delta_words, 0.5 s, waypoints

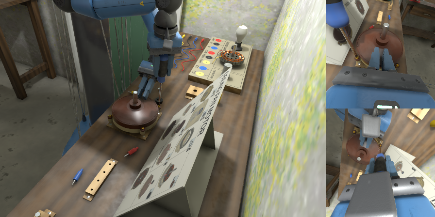R 27 399 646, 0 100 0, 97 0 24, 30. L -35 512 664, -32 49 -81, -93 0 37, 13. Base. Camera 1395, 5 65 76, 100 -8 0

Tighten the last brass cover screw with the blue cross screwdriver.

R right 1 down 8 cw 19 close 30 L down 4 away 1 tipaway 0 B500500500
